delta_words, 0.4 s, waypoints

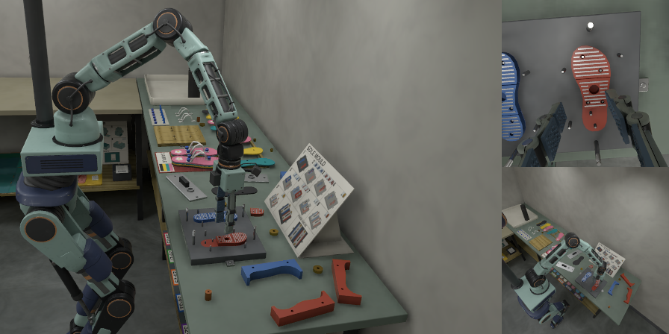R -22 738 1220, -2 100 -2, 44 0 -90, 55. Base. Camera 1559, 3 41 91, 100 -8 0

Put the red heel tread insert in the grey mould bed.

R right 15 up 10 away 35 tipnear 1 ccw 26 tipleft 2 B500500500
